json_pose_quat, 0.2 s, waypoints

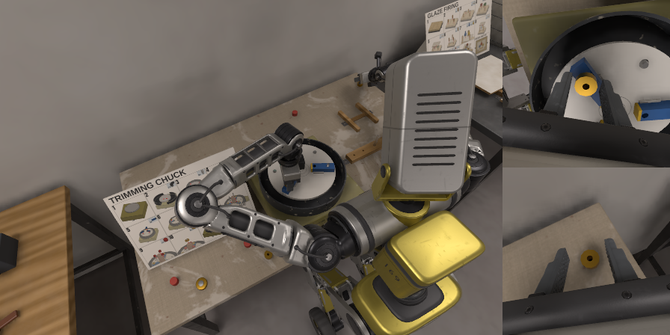R 717 -496 47, 74 -19 -64, -24 -97 1, 48. L 290 161 183, 0 0 -100, 95 -31 0, 37. Base. Camera -108 385 895, 57 -16 -80, -42 -90 -12
{"right": {"position": [0.717, -0.496, 0.047], "rotation": [0.055, 0.900, -0.108, 0.419], "gripper": 0.048}, "left": {"position": [0.290, 0.161, 0.183], "rotation": [0.000, -0.811, -0.585, -0.001], "gripper": 0.037}, "base": [0.000, 0.000, 0.000]}

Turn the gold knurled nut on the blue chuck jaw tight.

{}
